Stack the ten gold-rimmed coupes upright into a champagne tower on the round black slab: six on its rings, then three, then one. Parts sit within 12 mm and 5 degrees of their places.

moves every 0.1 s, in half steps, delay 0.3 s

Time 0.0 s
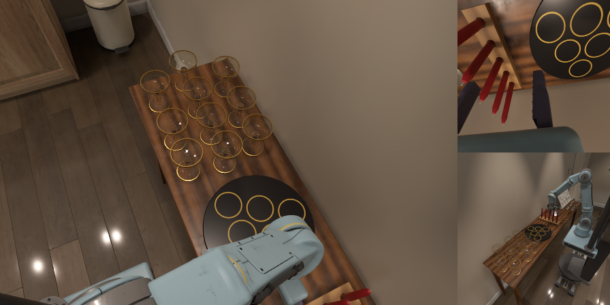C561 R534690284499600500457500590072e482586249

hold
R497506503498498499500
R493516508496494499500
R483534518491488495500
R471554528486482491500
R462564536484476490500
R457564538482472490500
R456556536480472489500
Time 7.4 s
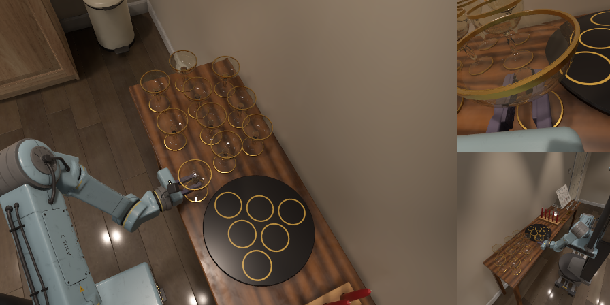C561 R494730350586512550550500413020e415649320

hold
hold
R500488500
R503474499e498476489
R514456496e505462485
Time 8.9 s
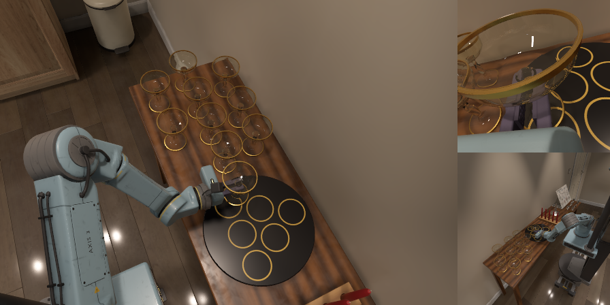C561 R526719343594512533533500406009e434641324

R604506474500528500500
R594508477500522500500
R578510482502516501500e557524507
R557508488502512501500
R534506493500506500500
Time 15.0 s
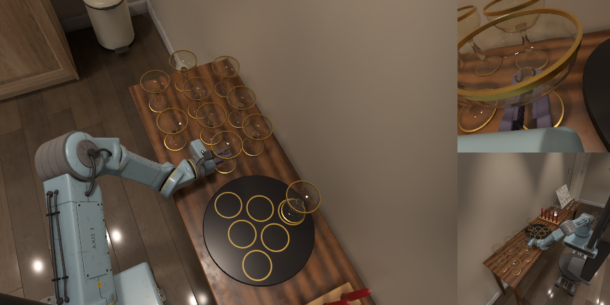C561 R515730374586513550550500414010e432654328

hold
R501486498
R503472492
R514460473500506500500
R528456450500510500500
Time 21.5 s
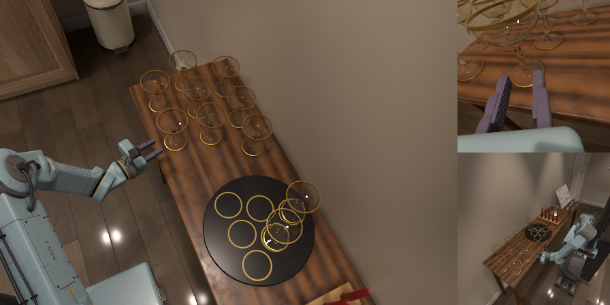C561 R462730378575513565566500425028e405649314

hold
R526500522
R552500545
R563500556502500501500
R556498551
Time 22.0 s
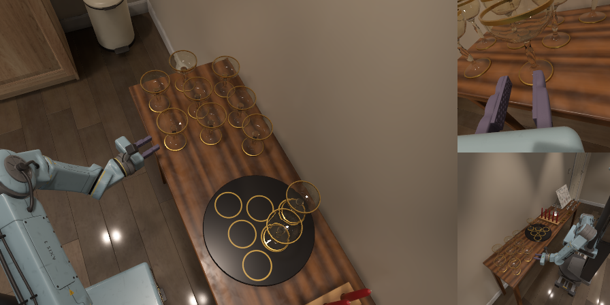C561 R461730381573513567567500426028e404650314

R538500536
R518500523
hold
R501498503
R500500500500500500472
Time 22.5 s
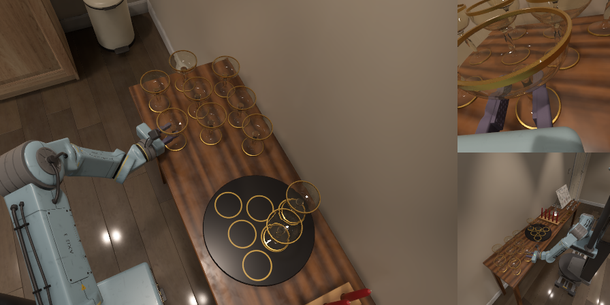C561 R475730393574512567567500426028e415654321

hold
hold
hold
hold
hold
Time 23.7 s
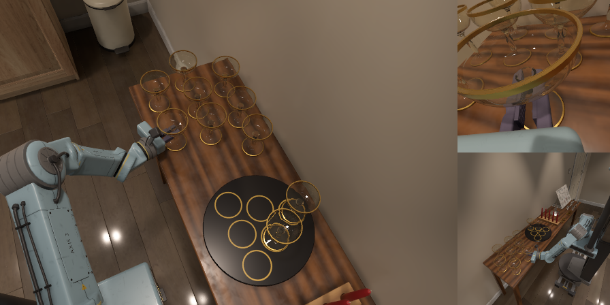C561 R475730394574512567567500426009e415654322

R539480431500522500500
R549480413500528500500
R555484402500530500500e501476490
R557486401500532500500
R555488401500534500500
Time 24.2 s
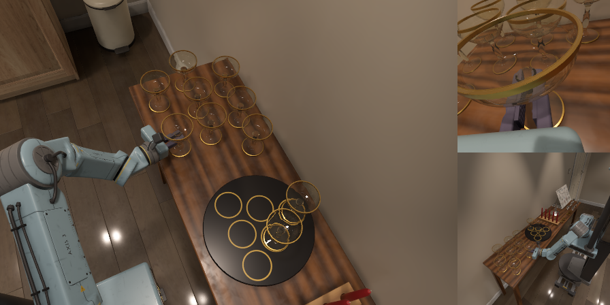C561 R480725384579513559560500420009e416648320

R558490399500536500500
R558492399498536499500
R555492401498536499500
R554494398500536500500
R557496397500538500500
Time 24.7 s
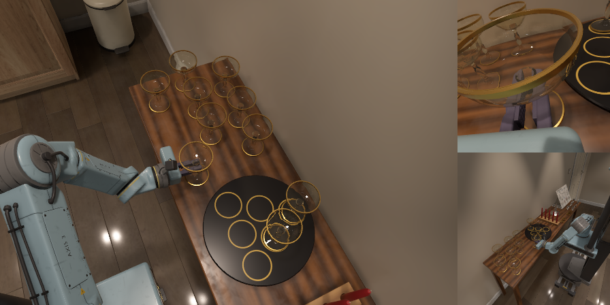C561 R495722357593513533534500406009e418642318

R557498397500538500500
R552498397500536500500
R552500397500536500500
R553502400500534500500
R559506402500532500500
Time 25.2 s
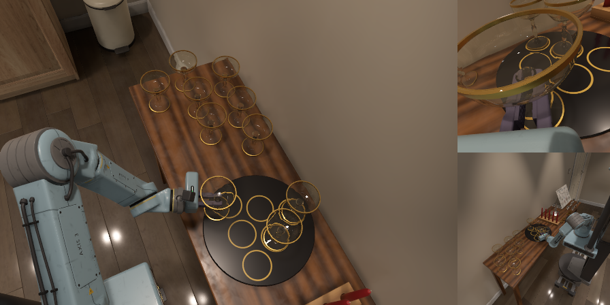C561 R509720332599512504504500400009e428638320

R561508407500530500500
R563510422500524500500
R559512438500518500500
R546510459500512500500
R531508479500508500500
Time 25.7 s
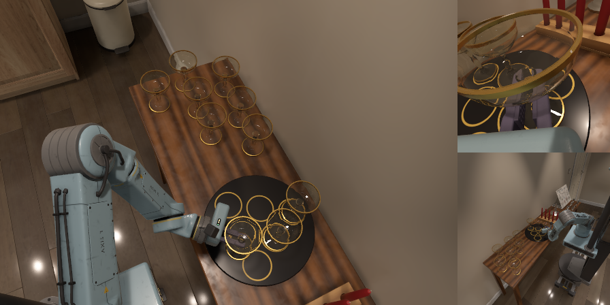C561 R526721302595512470470500405009e445640325

R513504492
hold
hold
hold
hold
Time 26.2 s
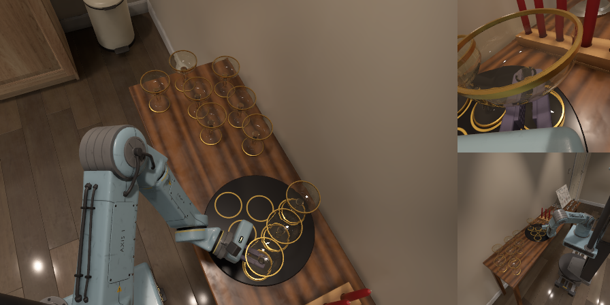C561 R537723292591512460460500408009e456644327

R500504500
R500510500
R500512500
R499510502
R500508500
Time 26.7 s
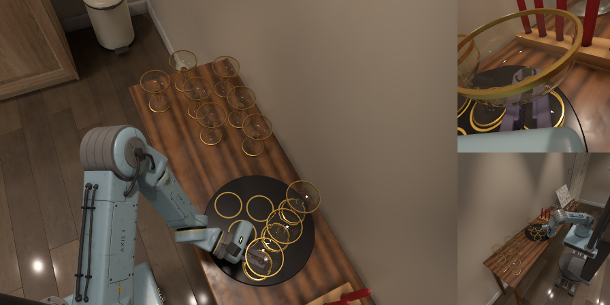C561 R536724292591512460460500408009e456644328

R500508500
hold
R500500500
hold
hold
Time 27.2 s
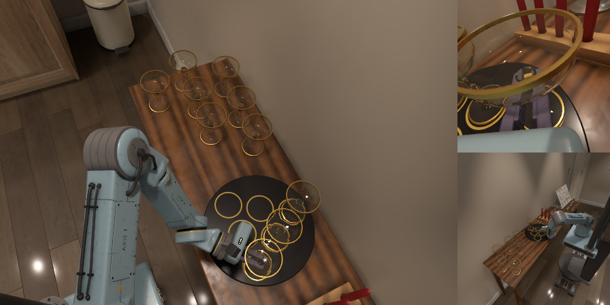C561 R536726292591512460460500408009e457647329

hold
hold
hold
R500500500500500500510
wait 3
R502500501500500500509
R501500498
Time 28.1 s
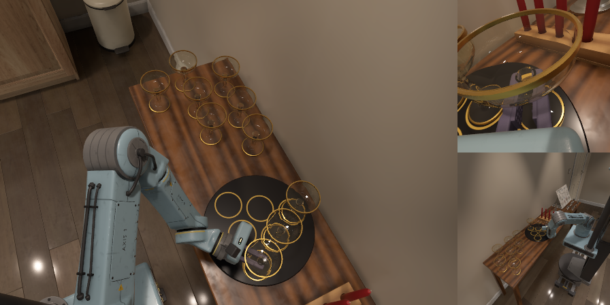C561 R536726292591512460460500408017e457647329

R498502495
R488502498
R476500509
R457500526500498500500
R441502543500496500500
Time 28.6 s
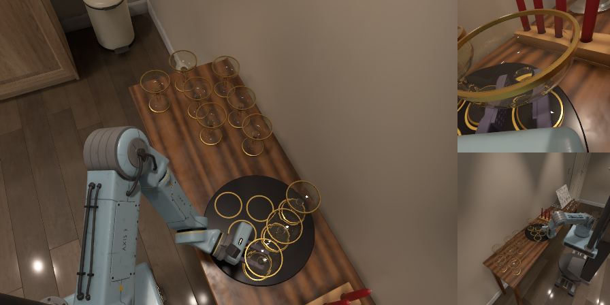C561 R536726291591512460460500408028e457647329

R437502565500490500500
R442502584500486500500
R448502596500480500500
R454504603500476500500
R457504606500474500500
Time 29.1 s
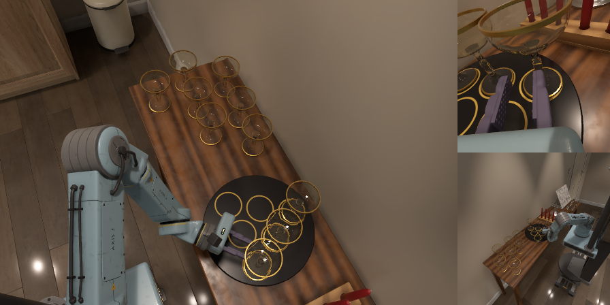C561 R524727301592512464464500407028e446645327

R460504605500472500500
R459504607500470500500
R459502607500468500500
R457502606500468500500
R458504604500468500500
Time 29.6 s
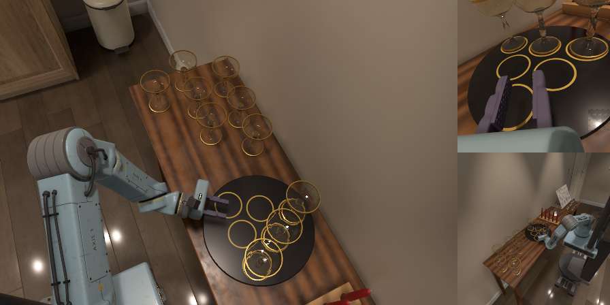C561 R513728326598512482482500402028e433645325

R455504605500468500500
R454502605500470500500
R454502603500472500500
R454504605500472500500
R458504598500474500500
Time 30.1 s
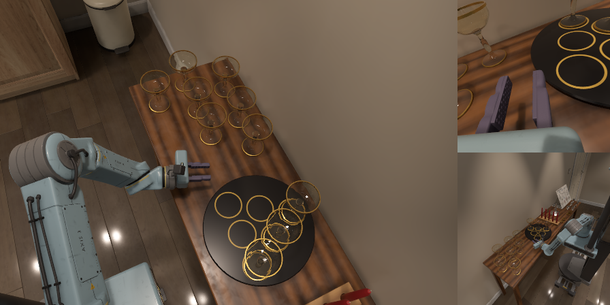C561 R500729358598512514514500401028e424649324

R464502587500478500500
R477502566500484500500
R490502541500490500500
R499502521
hold
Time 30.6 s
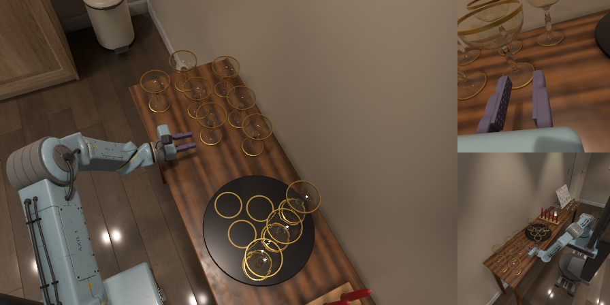C561 R488730385592513537537500407028e420655324

hold
hold
R532500513
R562500528
R576500532
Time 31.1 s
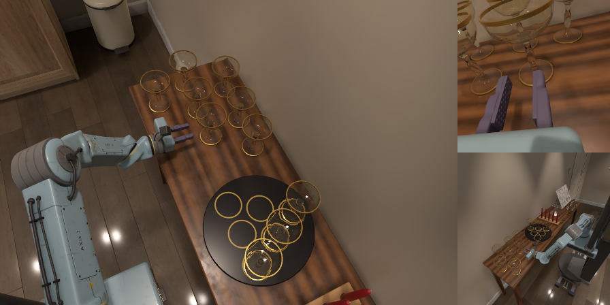C561 R486730390590513541541500409028e421657325

R567500532
R548500525
R525500515
R506498506
hold
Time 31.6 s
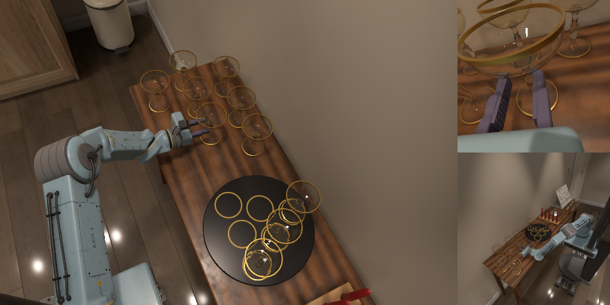C561 R499730396591513541541500409028e431660329

R500500500
R500500500503500499472
hold
R499500502500500500500
hold
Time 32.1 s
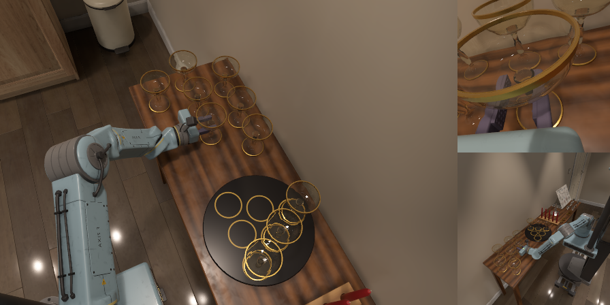C561 R504730399590513541541500409028e433661330

hold
hold
hold
hold
R499494497
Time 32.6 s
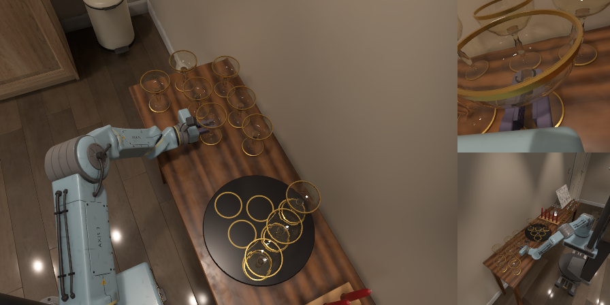C561 R504730399591512541541500409009e433662330

R501486492
R506480477500504500500
R513480456500508500500
R521480431500514500500
R525478414500518500500
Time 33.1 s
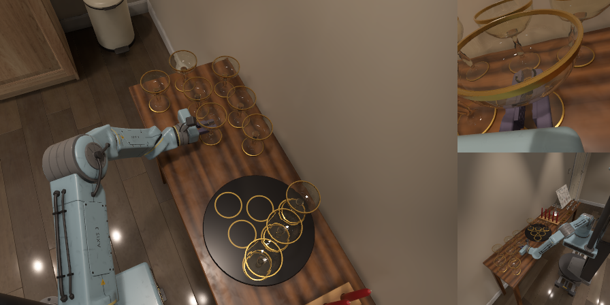C561 R504728398591512540541500409009e433660330

R527480402500522500500
R529484398500524500500
R531486397500524500500
R529488396500524500500
R529492398500526500500
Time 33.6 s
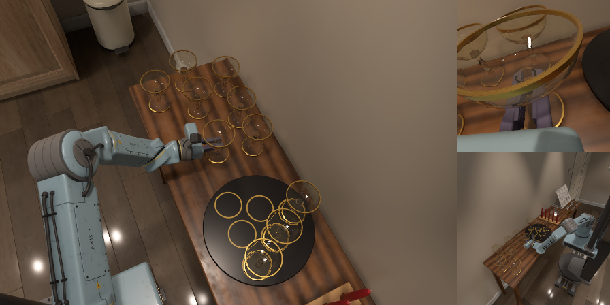C561 R510723376596512526527500404009e431650326

R530494394500526500500
R530498394500526500500
R527502395500526500500
R529504396500526500500e533492503
R529506398500524500500
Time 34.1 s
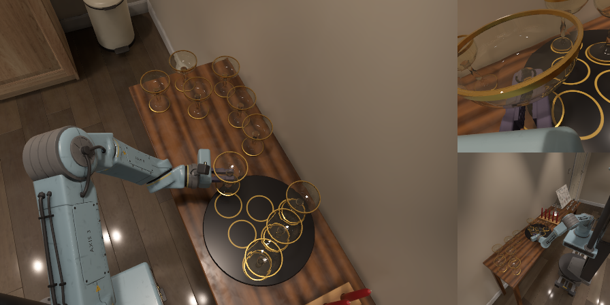C561 R518720348599512504505500400009e433643324

R527510408500520500500
R523512421500516500500
R515510444500510500500
R509506467500506500500
R503504484
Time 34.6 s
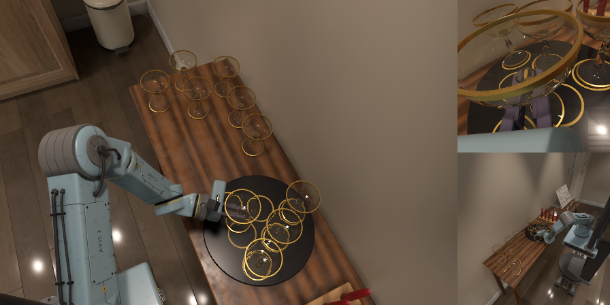C561 R525722321598512484484500401009e441641325

hold
hold
hold
hold
R500504500
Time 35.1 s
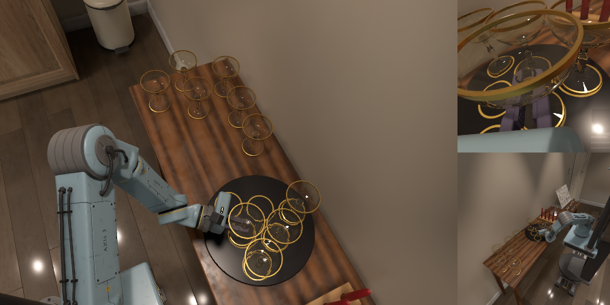C561 R527723315597512480480500402009e444642326

R500508500
R500510500
R500510500
R500510500
R500508500
R500504500
hold
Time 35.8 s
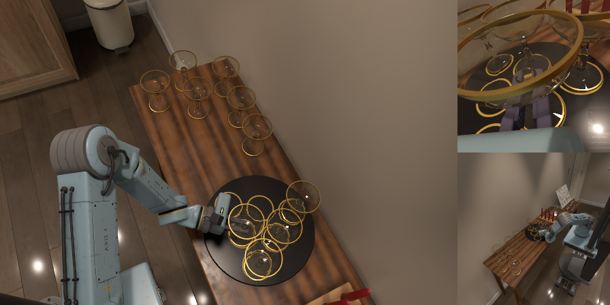C561 R527725315597512480480500402009e444644327

hold
R502502501500500500510
hold
hold
hold
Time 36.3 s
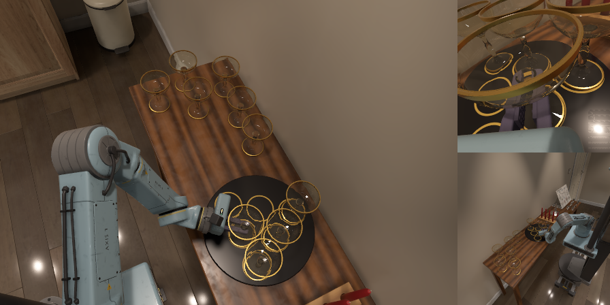C561 R527726315597512480480500402009e444645327

R498500499500500500509
R498502495
R493502496
R484500499
R477500505
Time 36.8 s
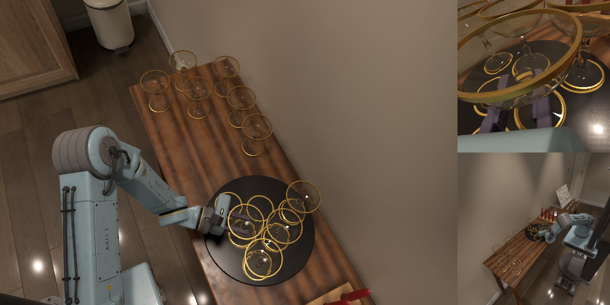C561 R527727314597512480480500402028e444646327

R477500511500498500500
R480502527500494500500
R484504547500488500500
R488504572500480500500
R494504591500476500500
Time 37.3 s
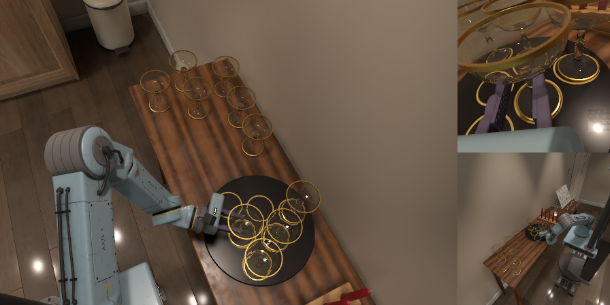C561 R522727316597512481481500402028e441645327

R494506604500472500500
R495506606500472500500
R497504607500474500500
R499502608500474500500
R500504606500476500500
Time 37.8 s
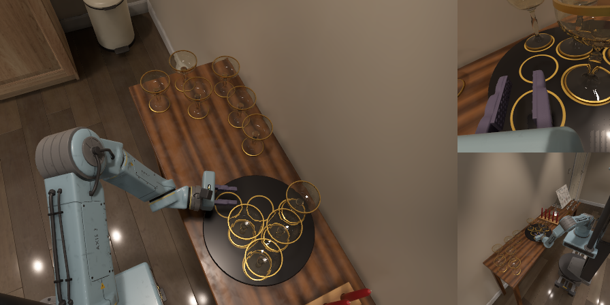C561 R520728339599512501501500400028e436647327

R500504606500476500500
R500504599500478500500
R503502590500482500500
R506502570500488500500
R508502543500492500500
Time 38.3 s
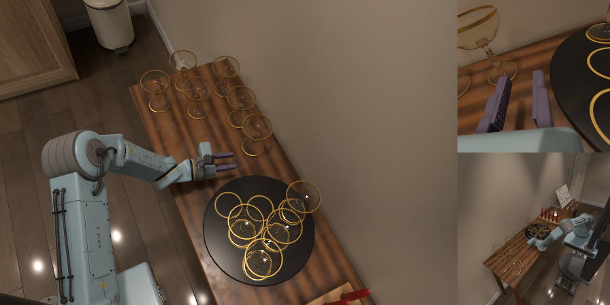C561 R519729368596512523524500403028e436653328

R507502522
R506500508500498500500
hold
hold
R528500516
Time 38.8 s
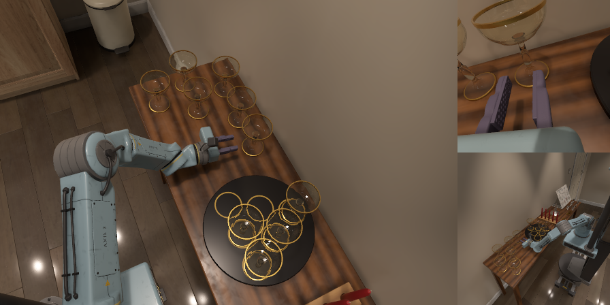C561 R521730381594512531531500405028e439657330

R559500533
R576502532
R569500526
R549498519
R525500513
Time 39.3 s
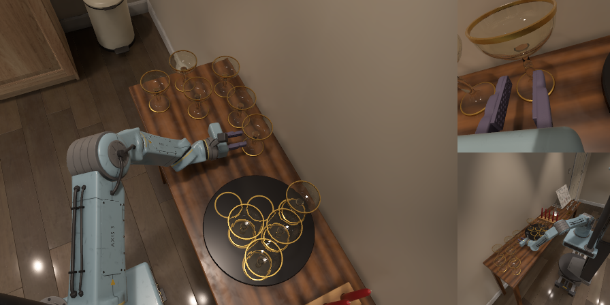C561 R529730386594512531531500405028e444659332

R508500507
hold
hold
R498500499500500500472
R499500502
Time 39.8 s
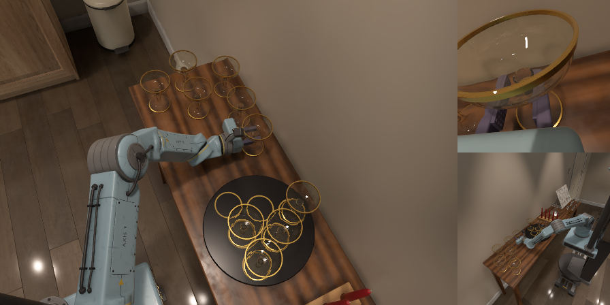C561 R538730389594512531531500405028e453663333

R499500502
hold
hold
hold
hold
hold
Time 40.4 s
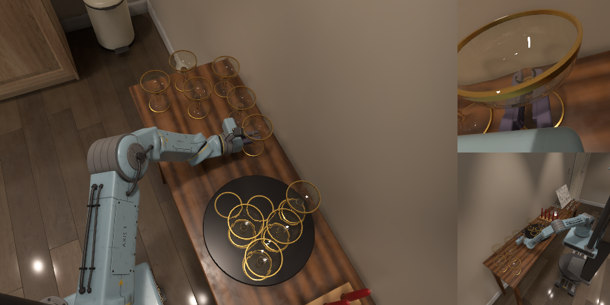C561 R538730390594512531531500405010e453663333

R501492498
R501484492500502500500
R501474473500510500500
R502470450500518500500
R504468425500526500500
R507472405500532500500
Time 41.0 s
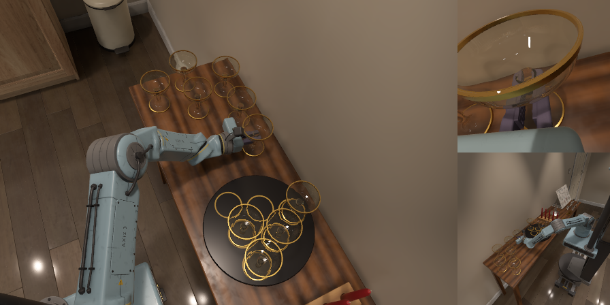C561 R538728389594512531531500405009e453661333

R509478393500536500500
R509486389500538500500
R507498388500538500500
R504506389500536500500
R503512399500534500500
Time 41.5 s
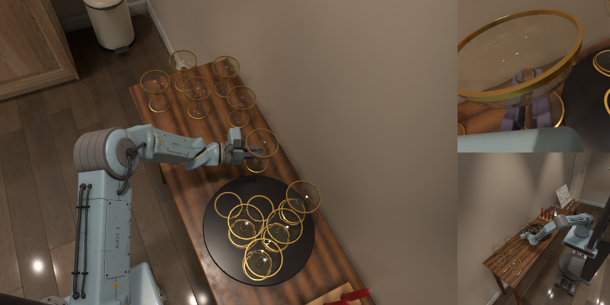C561 R540721367599513507507500400009e451651330

R503514412501530498500
R502512437500522500500
R500508462500512500500
R500504483500506500500
hold
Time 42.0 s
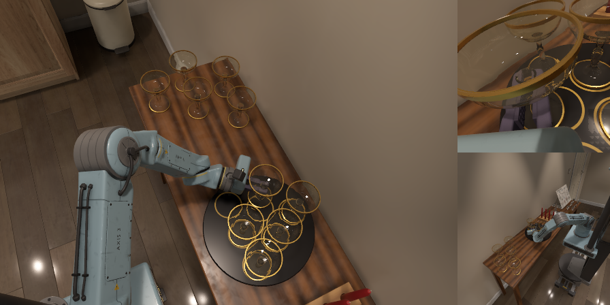C561 R541722340596512476475500403009e453648329

hold
hold
R502502501
R502506501
R500510500
R500510500
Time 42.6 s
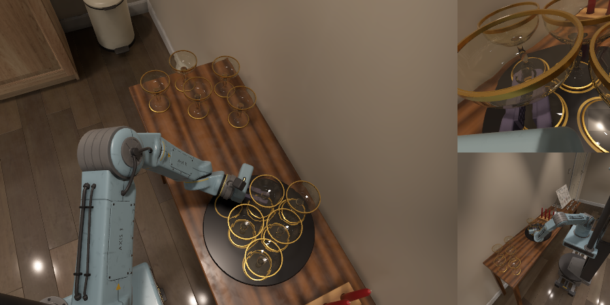C561 R541723335595512470470500405009e454648329

R500510500
R500510500
hold
R500502500
hold
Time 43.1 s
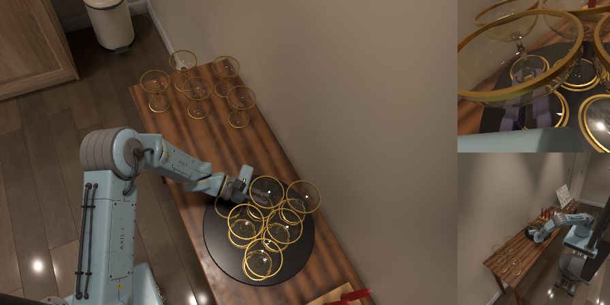C561 R541726335595512470470500405009e454650330

hold
R500500500
hold
hold
hold
R500500500500500500510
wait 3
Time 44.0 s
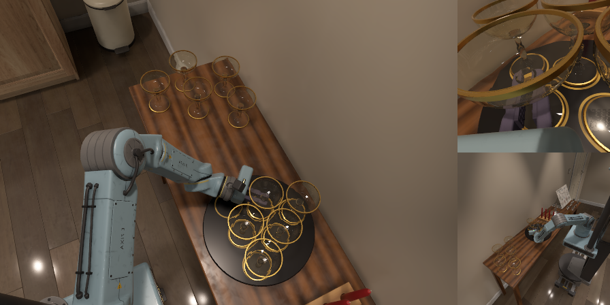C561 R541726335595512470470500405009e454651330

R500500500500500500509
R499502496
R494504494
R483504500
R466502512500498500500
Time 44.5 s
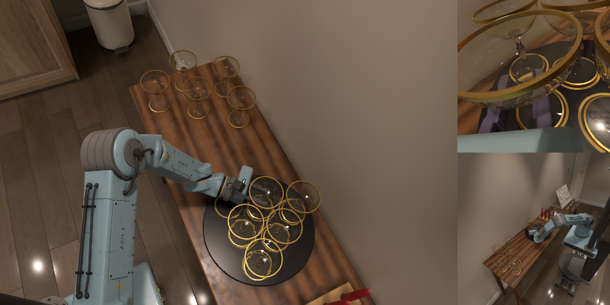C561 R541727334595512470470500405028e454651330

R447500526500494500500
R428500543500488500500
R419502559500480500500
R417504569500472500500
R420504574500468500500
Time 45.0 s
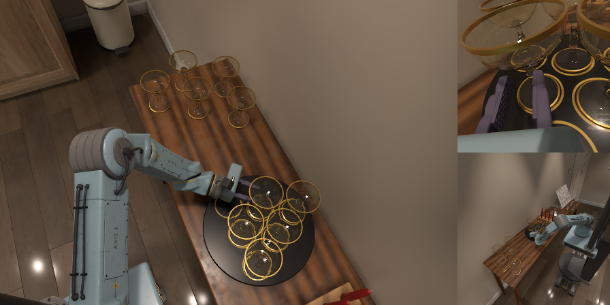C561 R532727338596512473473500404028e449650330

R421502577500466500500
R420502578500466500500
R420502578500464500500
R418504580500462500500
R418502578500464500500
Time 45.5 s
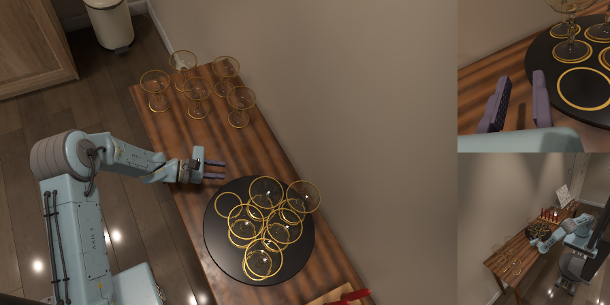C561 R509728357599512500500500400028e432651327

R417502577500464500500
R417502577500462500500
R414502578500462500500
R415502576500462500500
R417502575500462500500
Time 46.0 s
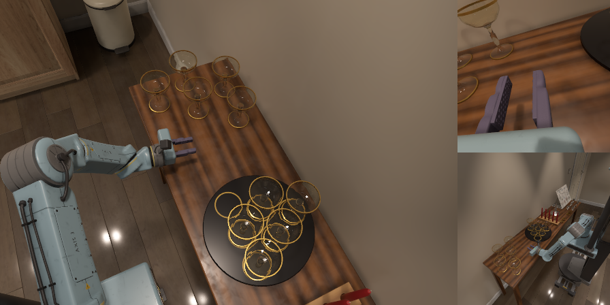C561 R487729379593512534534500406028e419653323

R417502575502464501500
R415502576502464501500
R418502573500464500500
R424502569500466500500
R440502558500474500500
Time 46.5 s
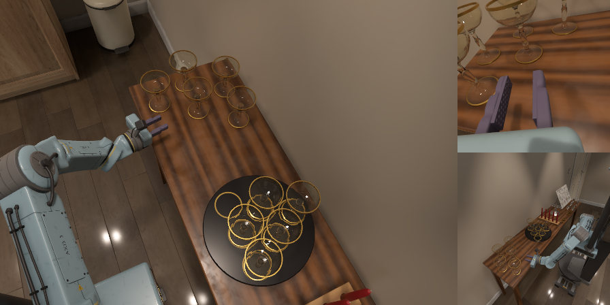C561 R463729400576512564564500423028e411657321

R462502542500482500500
R483500526500490500500
hold
R499500502500498500500
hold
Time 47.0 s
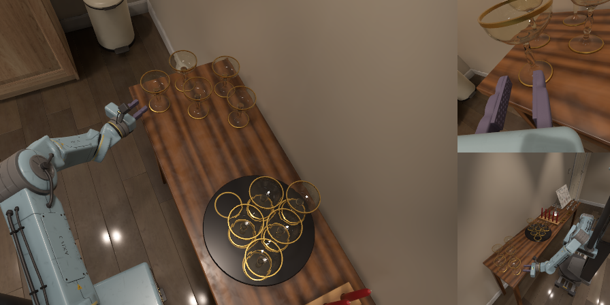C561 R447730415559512580581500441028e409662321

hold
R524502523
R547502548
R556502559
R544498557
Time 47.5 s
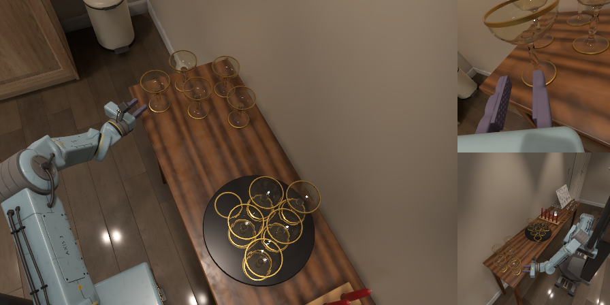C561 R447730417558512581581500442028e409662321

R526500541
R512500525
R502500511
hold
hold
